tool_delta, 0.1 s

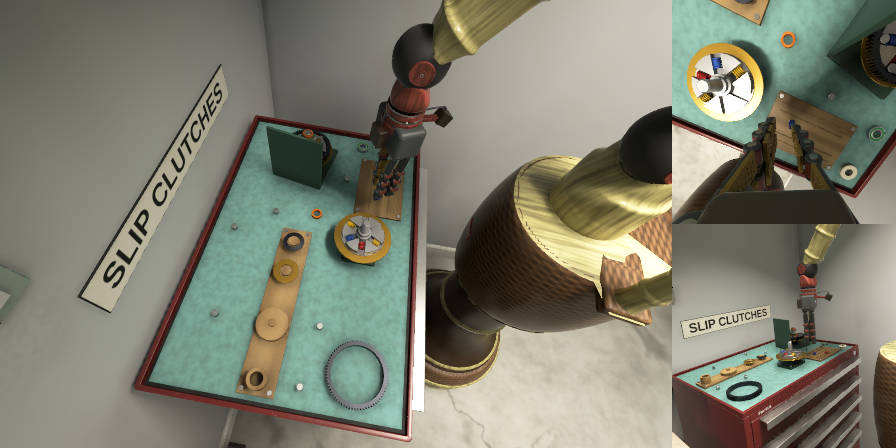R 138 524 421, 0 100 -1, -31 1 95, 22. Camera 609, 7 85 52, 100 -8 0

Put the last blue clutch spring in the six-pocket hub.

R484514526499500501500
